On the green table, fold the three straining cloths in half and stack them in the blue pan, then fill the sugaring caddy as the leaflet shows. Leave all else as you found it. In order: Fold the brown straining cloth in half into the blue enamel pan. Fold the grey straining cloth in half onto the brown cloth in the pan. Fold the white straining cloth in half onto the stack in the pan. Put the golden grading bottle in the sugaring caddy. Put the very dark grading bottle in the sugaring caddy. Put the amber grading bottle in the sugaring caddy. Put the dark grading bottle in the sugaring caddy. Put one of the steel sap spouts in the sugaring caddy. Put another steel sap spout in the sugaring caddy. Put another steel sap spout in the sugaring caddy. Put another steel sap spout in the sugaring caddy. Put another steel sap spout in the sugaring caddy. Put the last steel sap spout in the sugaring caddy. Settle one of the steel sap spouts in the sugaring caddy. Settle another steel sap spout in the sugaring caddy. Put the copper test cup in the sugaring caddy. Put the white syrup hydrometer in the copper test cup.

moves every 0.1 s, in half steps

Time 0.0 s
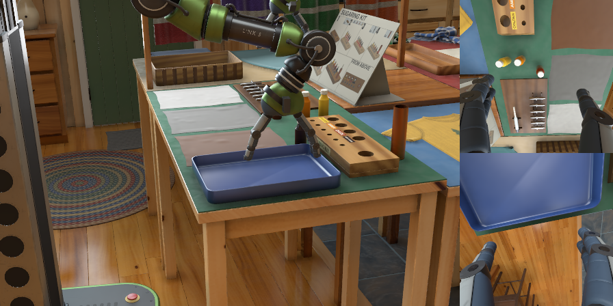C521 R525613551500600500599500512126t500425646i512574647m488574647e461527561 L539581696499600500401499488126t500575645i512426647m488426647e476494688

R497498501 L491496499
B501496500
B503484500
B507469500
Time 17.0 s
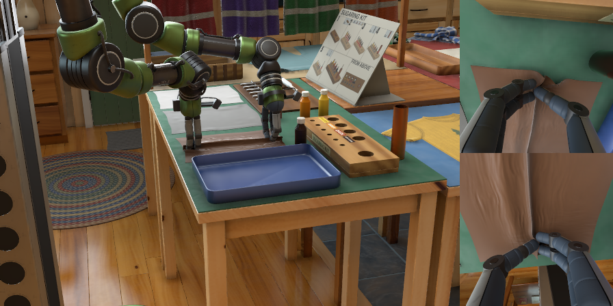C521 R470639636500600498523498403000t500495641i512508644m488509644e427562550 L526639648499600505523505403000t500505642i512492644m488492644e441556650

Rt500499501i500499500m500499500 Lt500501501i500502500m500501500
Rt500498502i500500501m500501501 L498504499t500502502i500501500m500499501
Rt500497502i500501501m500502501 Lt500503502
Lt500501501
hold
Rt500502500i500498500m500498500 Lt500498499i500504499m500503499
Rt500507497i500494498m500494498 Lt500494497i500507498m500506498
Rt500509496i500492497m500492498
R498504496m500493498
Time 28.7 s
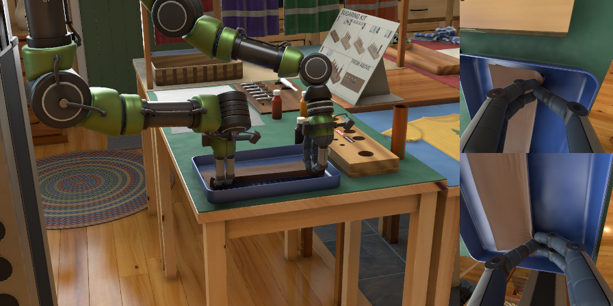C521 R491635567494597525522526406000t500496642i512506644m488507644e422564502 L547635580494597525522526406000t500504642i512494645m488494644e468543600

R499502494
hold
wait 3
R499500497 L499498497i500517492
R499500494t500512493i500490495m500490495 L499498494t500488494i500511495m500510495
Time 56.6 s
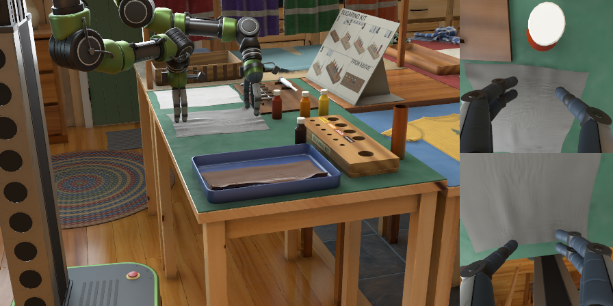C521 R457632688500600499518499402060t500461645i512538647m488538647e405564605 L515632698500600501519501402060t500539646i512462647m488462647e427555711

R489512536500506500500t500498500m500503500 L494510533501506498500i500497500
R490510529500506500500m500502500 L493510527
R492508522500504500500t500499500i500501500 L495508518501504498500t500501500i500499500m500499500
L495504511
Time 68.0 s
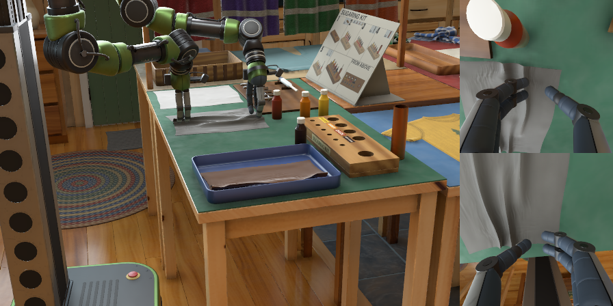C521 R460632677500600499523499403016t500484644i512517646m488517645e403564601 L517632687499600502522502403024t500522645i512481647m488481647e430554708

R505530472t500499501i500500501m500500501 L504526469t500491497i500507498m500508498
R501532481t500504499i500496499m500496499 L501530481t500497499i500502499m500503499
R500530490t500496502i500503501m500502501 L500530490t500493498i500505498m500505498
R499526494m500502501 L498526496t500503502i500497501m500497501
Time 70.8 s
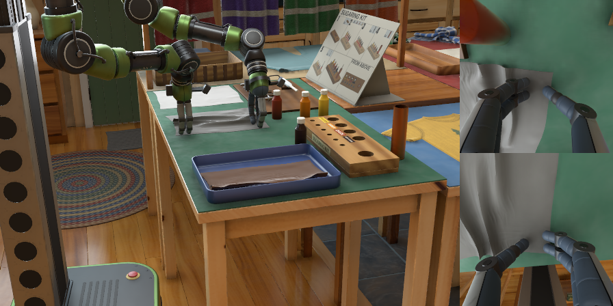C521 R462638672500600499523499403022t500479646i512518647m488518647e402564601 L518638683499600501523502403019t500518646i512481647m488483646e434552706

R504504473 L502504480t500508502i500499500
R504504473t500502499 L502504480500500500500i500501499
R504504473 L502504480
R504504473t500503499 L501502481i500502499
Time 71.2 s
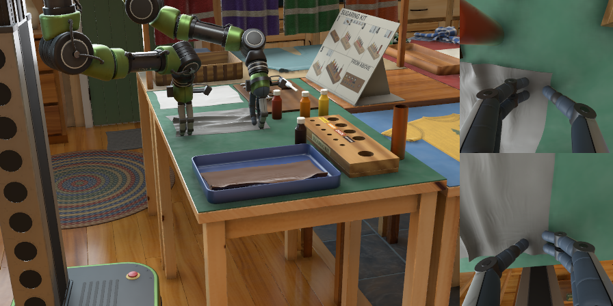C521 R462638670500600499523499403021t500479646i512517646m488518647e401564600 L519638681499600501523502403020t500518646i512480647m488483646e435552705

R504502473 L501502481
R504502473i500504501 L501502481t500508502
R504504473i500505501m500504501 L501504481t500508502i500501500
R503504475t500500501 L501504481
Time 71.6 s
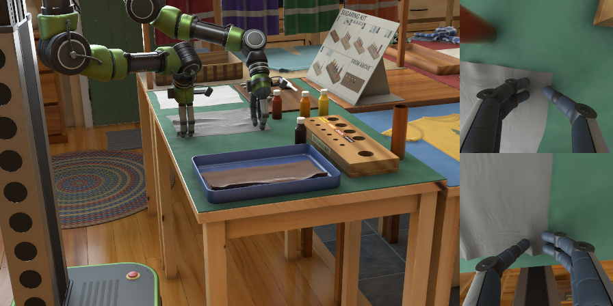C521 R463638666500600499523499403019t500481645i512517646m488517646e399564599 L519638678499600501523501403020t500519646i512481646m488483646e436551704

R503504475 L501504481
R503504475m500505501 L501502481
R502506472t500501499i500503501 L501504481
R502506472t500503499i500502501 L501504481
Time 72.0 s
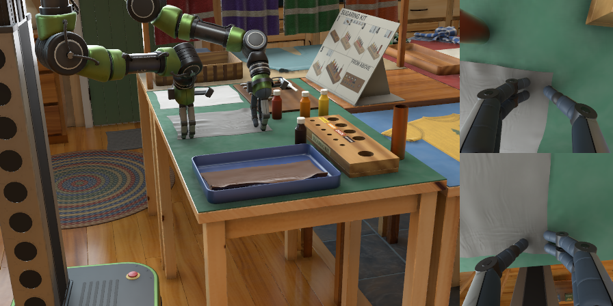C521 R464638663500600500523500403025t500478646i512520647m488520647e398564598 L520638676499600501523501403021t500520646i512482646m488483646e437550703

R503504471m500501501 L501504481t500507501
R504504473t500504499i500499500m500499500 L501504481t500506501
R503504478t500507498i500497499m500496499 L500504483
R503504482t500508497i500495498m500495498 L500502486
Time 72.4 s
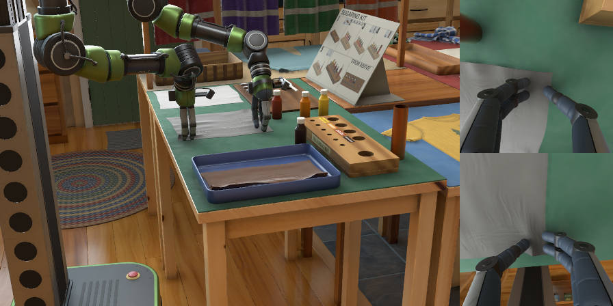C521 R465638659500600499523499403018t500482645i512516646m488517646e397564598 L520638673499600501523501403020t500519645i512482646m488483646e438550702

R500502486t500505498i500498499m500497499 L498502489
R500502490t500502500i500500501m500500501 L498502492
Rt500499501i500502501m500502501 Lt500506502
hold
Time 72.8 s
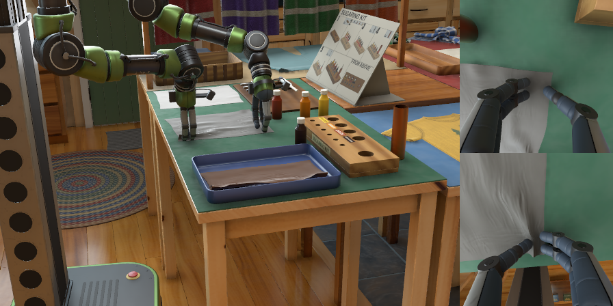C521 R465638658500600499523499403012t500485644i512514645m488514645e397564597 L521638672499600501523501403020t500520645i512482646m488483646e438549702

Ri500502501
Rm500502501
Rt500499501
R498500499i500502501 Lm500499500
R498492499 L497496498
R498480499t500498501i500502501m500502501 L497490498
R498468499t500498501i500502501 L497480498
R497462501t500496500i500503500m500503500 L497474501t500504501i500499500m500499500
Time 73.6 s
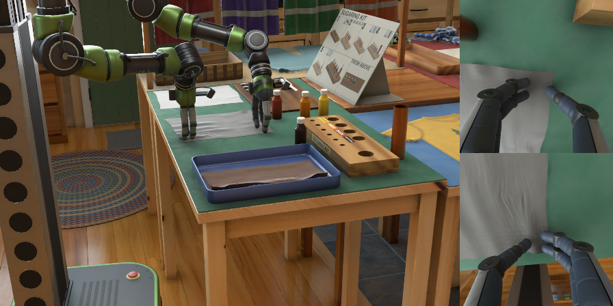C521 R465636657500600499523499403016t500483646i512516646m488516646e396564597 L520637672499600501523501403025t500524647i512482646m488482646e437550702

R495466507t500497500 L496470509t500498499
R493472517t500496500i500503500m500503500 L492472519i500498500m500498500
R490480532t500498500 L491474535t500497498i500498500
R487486544t500497500i500503500m500503500 L490478546t500499499i500497500m500498500
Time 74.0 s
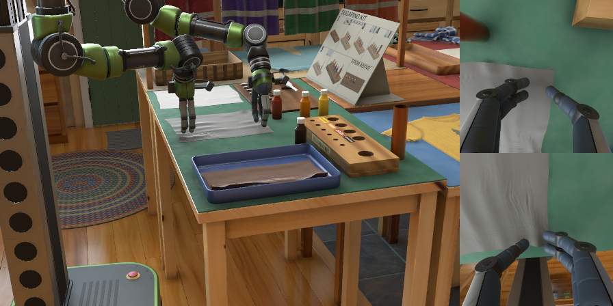C521 R465632659500600499523499403023t500479646i512519646m488519646e396564597 L520633674499600501523501403025t500523646i512480646m488480646e434552703

R484490552 L489482555i500498500
R482494554 L486488559
R484498552500498500500 L489492555500498500500
R483500549500496500500 L488498553500496500500
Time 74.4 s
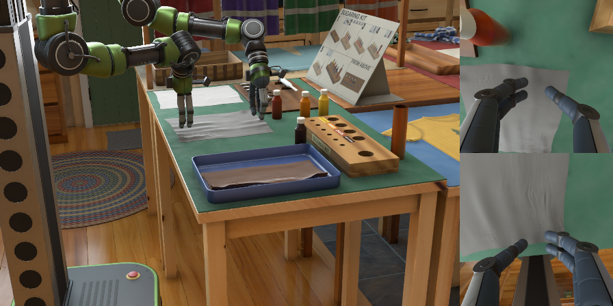C521 R462631667500600498523498403027t500477646i512521646m488521646e399564598 L519630683499600501523501403027t500523645i512479647m488479647e431554706

R484506547500494500500 L488504550500494500500
R484510545 L490510549501494498500
R486514541500494500500 L491514545501494498500
R488514538 L490516542
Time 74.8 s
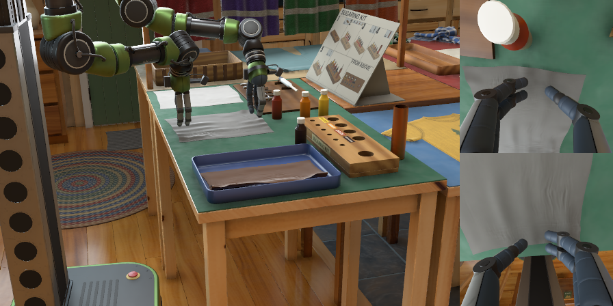C521 R460632674500600498525498403027t500477646i512521646m488521646e401564600 L517632690499600501526501403027t500523645i512479647m488479647e429555709

R490514529500496500500 L492514533500496500500
R491512523 L493512524500496500500
L495508514
R495504507503498499500
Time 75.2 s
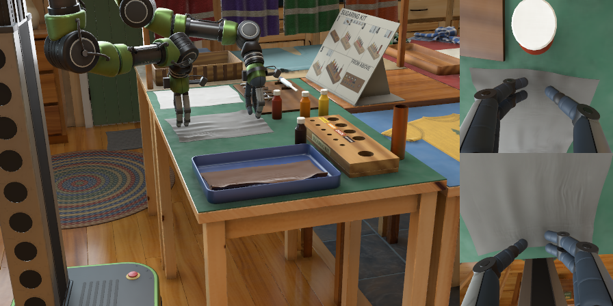C521 R459634678500600498527498404027t500477646i512521646m488521646e403564602 L516634695499600501528501404027t500523645i512479647m488479647e428555710

hold
R498500499
R498498499500500500500
hold
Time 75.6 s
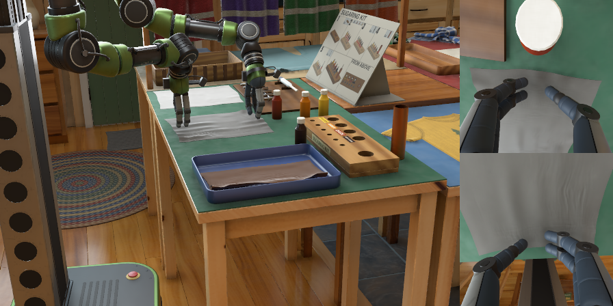C521 R459634679500600499528499404027t500477646i512521646m488521646e403564602 L516634695499600501528501404027t500523645i512479647m488479647e428555710

hold
R497504501 L499502502
R497508501 L500506500500502500500
R497514501500502500500 L500510500
R499516502 L502514501500504500500
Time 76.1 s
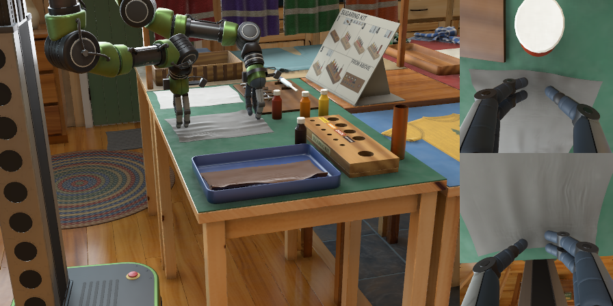C521 R459635679500600499528499404027t500477646i512521646m488521646e404564602 L517635695499600501528501404027t500523645i512479647m488479647e429555710

R499514502 L499514502
R499512502500502500500 L501510503
hold
L500500500501500498500
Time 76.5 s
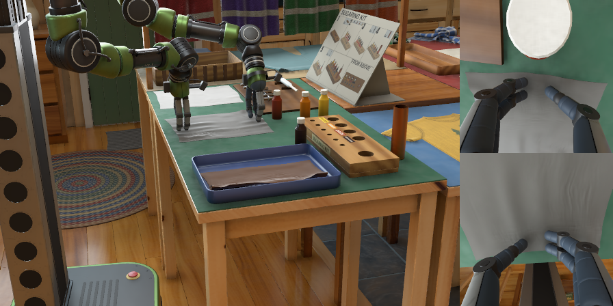C521 R459637679500600498526499404027t500477646i512521646m488521646e404564603 L517637696499600501526501404027t500523645i512479647m488479647e430554710

hold
hold
hold
R498502499 L498502499
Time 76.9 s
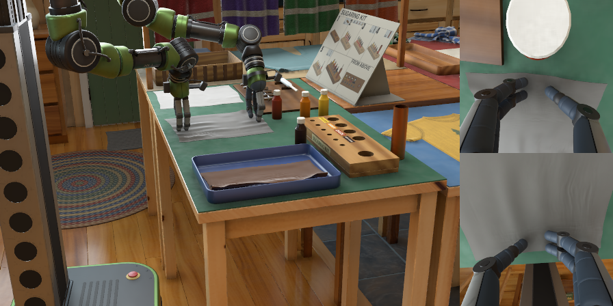C521 R459637679500600498526499404027t500477646i512521646m488521646e404564603 L517637696500600502526502404027t500523645i512479647m488479647e430554710

R498504499 L498506499
R498508499 L498508499
R498510499 L498510499
R498510499 L497510501
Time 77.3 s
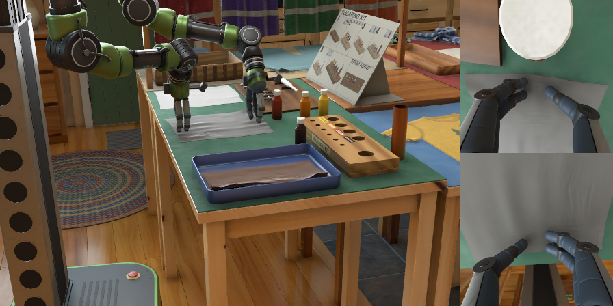C521 R459638679500600499526499404027t500478645i512521646m488522646e404564603 L517638695500600501526501404026t500522645i512478647m488479647e430554710

R498512499 L497512501
R498510499 L497510501
L497508501
hold
Rm500499501 Lt500502501i500501500
Ri500499501
hold
Rt500499501
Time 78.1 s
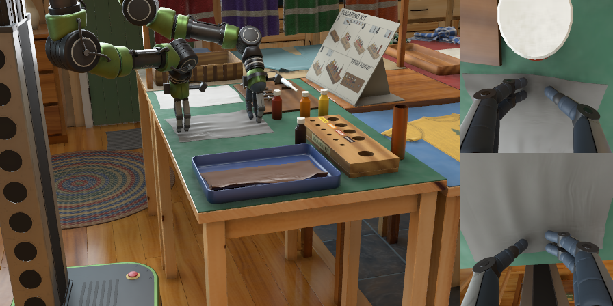C521 R459638679500600499526499404027t500478645i512522647m488522647e404564603 L517638695500600501526501404026t500522645i512478646m488479646e431554710

hold
Lt500503502
R498508499t500503499i500497499m500497499 Lt500499500i500502500m500502500
Rt500508497i500493498m500493498 Lt500492498i500507498m500507498
R498506499t500512496i500490497m500490497 Lt500486495i500512497m500512497
Rm500490497 Lt500486495m500511497
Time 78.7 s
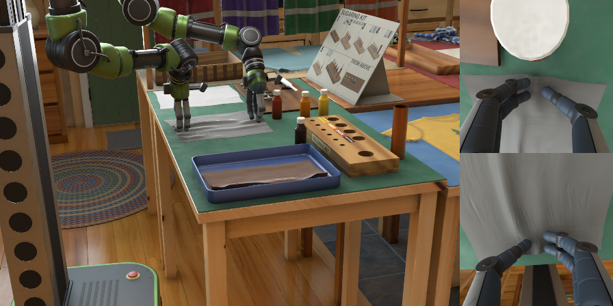C521 R459638679500600498526498404014t500486643i512517645m488518645e404564603 L517639695500600501526501404012t500514642i512483645m488486645e431554710

Rm500492498 Lt500490497
R496504502t500501500i500497500m500495499 Lt500510504i500496502m500492502
R497504501m500497500 L497504501t500511505i500496503m500492503
R498506499t500498502i500500501m500498501 L498506499i500495504
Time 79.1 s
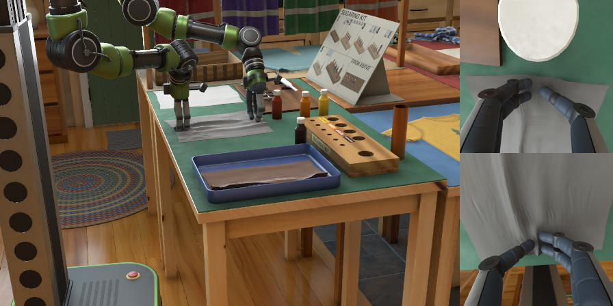C521 R459639679500600498526498404008t500489642i512513644m488514644e404564603 L517638695500600502526502404012t500515644i512485645m488486645e431554710

Rt500497502i500501501m500499501 L497508501502500501500t500506502i500495503m500495502
Rt500497502m500500501 L497508501t500506502i500494503m500495502
Rt500501500i500499500m500498500 Lt500501501i500499501m500499501
R497508501 Lt500497500i500502500m500502500
R497508501498500499500 Lt500494498i500505499m500505499
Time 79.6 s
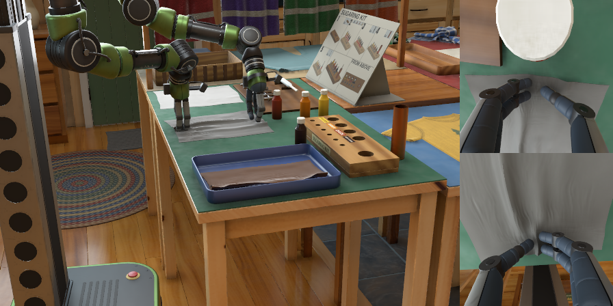C521 R459639679500600498526498404008t500488643i512513645m488514645e404564603 L517638695500600503527502404013t500515644i512485646m488485646e431554710

Rt500499501i500500501 L497508501
Rm500499501 Lt500497499i500504499m500504499
Lt500501501i500502500m500502500
Lt500503502i500500501m500500501
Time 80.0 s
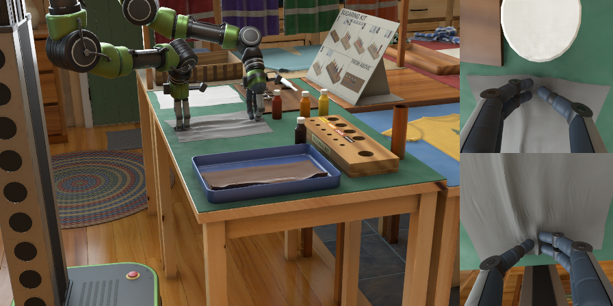C521 R459638679501600497526497404008t500488644i512513645m488514645e404564603 L517638696500600503527503404007t500511643i512487645m488486645e431554710

R498508499t500498501i500500501
Rt500497501i500501501m500500501 Lt500503501
hold
Li500500501
Rt500501500i500499500m500498500 Lm500500501
R497506501t500506498i500495499m500493499 Lt500502501
Rt500512495i500490497m500489497 Lt500502501
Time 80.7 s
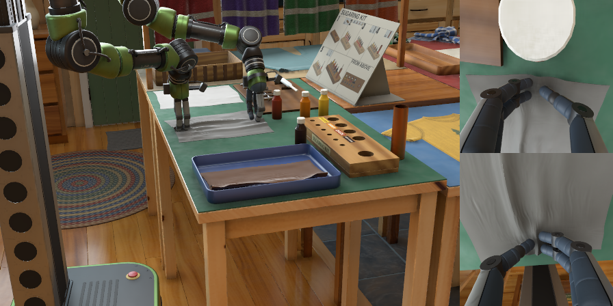C521 R459638679501600497526497404005t500490643i512512645m488513645e404564603 L517638696500600503527503404011t500513644i512486646m488486646e431554710

R497504501
Rt500507497m500490497
Rt500503499i500495499m500493499
R499504502t500509496i500491497m500490497
Rt500511495i500489496m500488496
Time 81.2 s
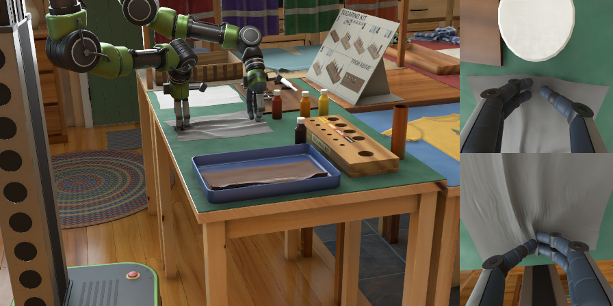C521 R459639679501600497526497404000t500493642i512509645m488510645e404564603 L517638696500600503527503404011t500514644i512486646m488486646e431554710

R499506502
Rt500510496i500490496m500489496
Rt500516491i500485493m500484493
R499504502t500518489i500483492m500482492
Rt500519489i500482492m500481492
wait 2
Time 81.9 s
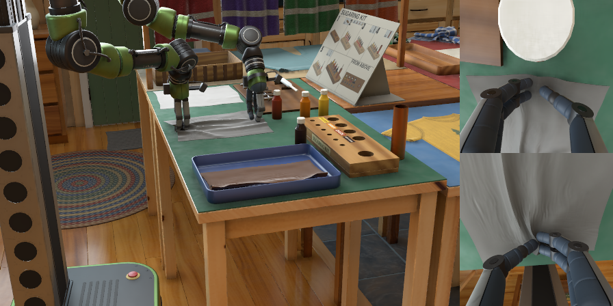C521 R459639679500600497526497404000t500494642i512509645m488510645e404564603 L517638696500600503527503404011t500514644i512486646m488486646e431554710

hold
L496502499497502501500t500502501
L496496499t500504501i500498500m500498500
L497492498t500506501i500496500m500496500
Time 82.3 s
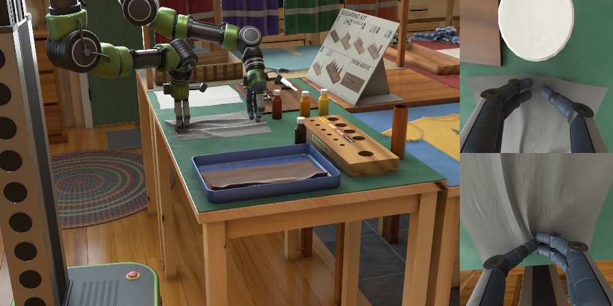C521 R459639679500600497526497404000t500495642i512508645m488508645e404564603 L517638696500600502526502404012t500515645i512486646m488486646e431554710

R497504501 L495488497i500495500
Lt500511500i500490500m500491500
Lt500508500
hold
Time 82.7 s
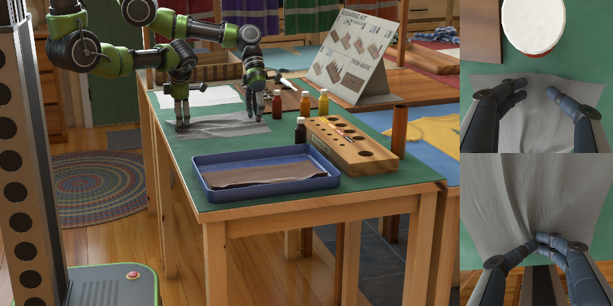C521 R459639679501600497526497404000t500495642i512508645m488508645e404564603 L517637695499600502526502403032t500525645i512476646m488477646e430554710

hold
hold
Lt500503500i500497500m500496500
L498502499
L498506499
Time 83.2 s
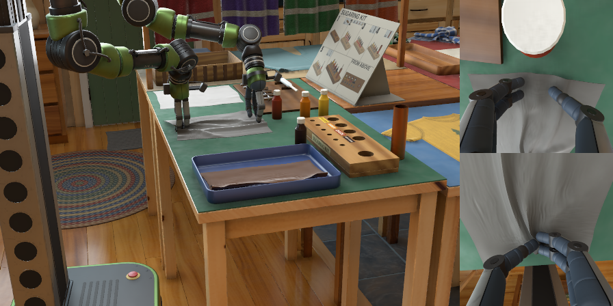C521 R459639679501600497526497404000t500495642i512508645m488508645e404564603 L517637695499600502526502403039t500529646i512473646m488473646e430554710

L498508499
L500508500
L499506502
hold
hold
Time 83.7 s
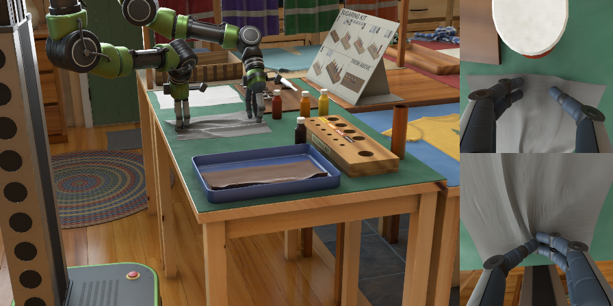C521 R459639679501600497526497404000t500495642i512508645m488508645e404564603 L517638695499600501526502403040t500529645i512472646m488472646e431554710

hold
L499504502500500500500
L497506501
hold
L499506502
hold
L499508502t500501501i500500501
hold
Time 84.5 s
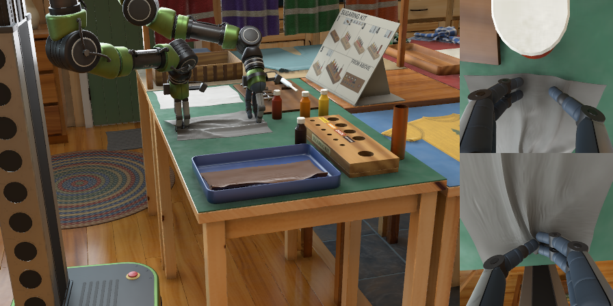C521 R459639679501600498526497404000t500495642i512508645m488508645e404564603 L517638695500600501526501403040t500528645i512472646m488472646e431554710

hold
Lt500502501
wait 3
Lt500498500i500502500m500502500
L499506502t500493498i500506499m500505499
Lt500489497i500509498m500508498
Lt500489497i500510498m500508498
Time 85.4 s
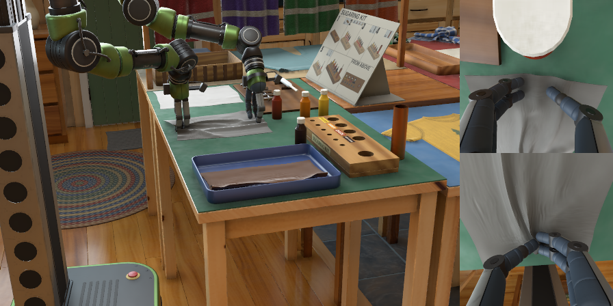C521 R459639679501600497526497404000t500495642i512508645m488508645e404564603 L517638695499600501526501403031t500523644i512473646m488476646e431554710

Lt500505502i500501501m500498501
R498500499 L498500499500500500500
Li500498501
Rm500483492 L497500501t500505501i500499501
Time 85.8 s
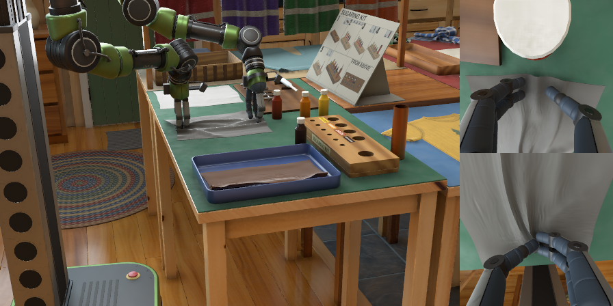C521 R459639679501600497526497404000t500495641i512508645m488507644e404564603 L517638695500600502526502403032t500524645i512475646m488475646e431554710

Rm500484492 Lt500505501
Li500498501
Lt500504501
Li500499501m500501500
L497504501m500501500
hold
L497506501
L498508499t500501500i500500501
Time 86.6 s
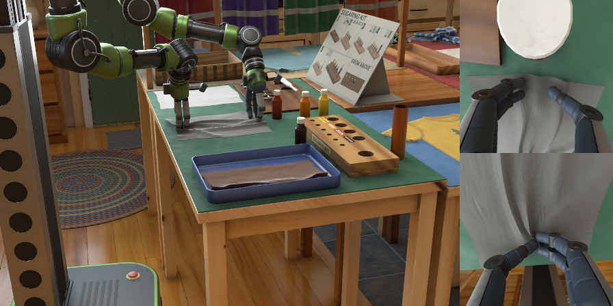C521 R459638679501600498526498404000t500495641i512508645m488507644e404564603 L517638695500600502526502403035t500527646i512475647m488475646e431554710

Lt500497499i500502499m500502499
Lt500492498i500506499m500505499
L497506501t500488497i500510498m500508498
Lt500487496i500512497m500509498
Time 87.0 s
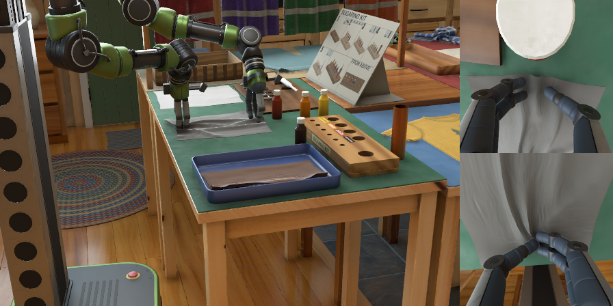C521 R459639679501600498526498404000t500495641i512508645m488507644e404564603 L517638695500600502526502404026t500521644i512475646m488479645e431554710

L498506499
Lt500498500i500509499m500503500
Lt500502502i500505500m500500501
L498506496t500505503i500502501m500497502
